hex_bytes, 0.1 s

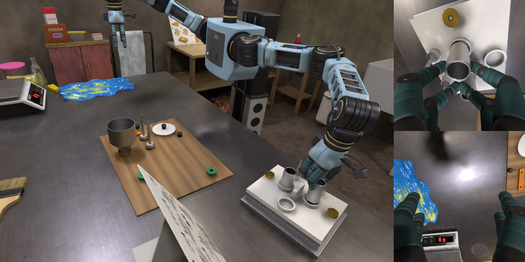R -353 244 1156, 0 100 0, 34 0 -94, 112, tips 19 -66 131, 19 66 131, -19 66 131, -19 -66 131. L 331 438 477, -4 99 16, -89 4 -46, 27, tips 18 20 130, 19 -24 131, -19 -4 130, -19 5 130. Base. Camera 578, 2 53 85, 100 -4 0

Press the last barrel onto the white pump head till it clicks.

8008008008008008000008008008008008008008008008008008008008047FF81E800800800E22800800800800800800800800800800800800800800800
